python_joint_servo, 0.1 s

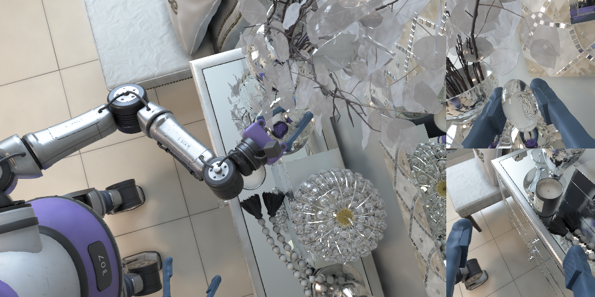R joints 58 31 -35 133 -106 89 36, 397 -55 303, 34 67 -65, 76 -61 -23, 100. L joints 67 18 -50 90 -19 -86 -121, 706 215 376, 89 44 -7, 44 -90 0, 24. Torso joints 235. Camera 516 115 1175, 2 8 -100, 96 -27 0
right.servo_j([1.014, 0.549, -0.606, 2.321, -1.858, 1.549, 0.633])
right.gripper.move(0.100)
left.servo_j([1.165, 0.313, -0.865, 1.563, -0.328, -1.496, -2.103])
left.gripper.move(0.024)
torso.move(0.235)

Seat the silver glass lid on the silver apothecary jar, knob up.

left.servo_j([1.164, 0.313, -0.865, 1.562, -0.328, -1.495, -2.103])
left.gripper.move(0.053)
